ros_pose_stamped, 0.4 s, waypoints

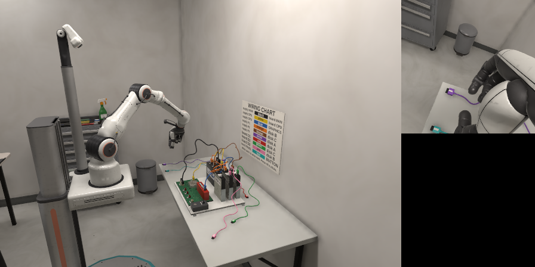R 507 474 173, -27 -5 -96, 12 99 -9, 21, tips 24 37 155, 24 96 157, 9 62 106, -14 57 93, -30 55 84. Base. Camera 121 -1241 814, 33 90 -29, 94 -35 -1
pose: {position: {x: 0.5065, y: 0.4739, z: 0.1729}, orientation: {x: -0.067, y: -0.988, z: 0.036, w: 0.132}}
gripper: {position: 0.0209}
thumb: {thumb_x: 0.0237, thumb_y: 0.0368, thumb_z: 0.1545}
index: {index_x: 0.0239, index_y: 0.0962, index_z: 0.1567}
middle: {middle_x: 0.0090, middle_y: 0.0619, middle_z: 0.1056}
ring: {ring_x: -0.0142, ring_y: 0.0572, ring_z: 0.0935}
little: {little_x: -0.0301, little_y: 0.0551, little_z: 0.0844}
base: {forward: 0.0000, left: 0.0000, turn_left: 0.000}

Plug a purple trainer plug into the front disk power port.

pose: {position: {x: 0.4765, y: 0.5557, z: 0.0346}, orientation: {x: -0.033, y: -0.966, z: -0.009, w: 0.254}}
gripper: {position: 0.0208}
thumb: {thumb_x: 0.0236, thumb_y: 0.0363, thumb_z: 0.1546}
index: {index_x: 0.0239, index_y: 0.0961, index_z: 0.1567}
middle: {middle_x: 0.0089, middle_y: 0.0618, middle_z: 0.1059}
ring: {ring_x: -0.0143, ring_y: 0.0573, ring_z: 0.0931}
little: {little_x: -0.0297, little_y: 0.0550, little_z: 0.0843}
base: {forward: 0.0001, left: 0.0000, turn_left: 0.000}
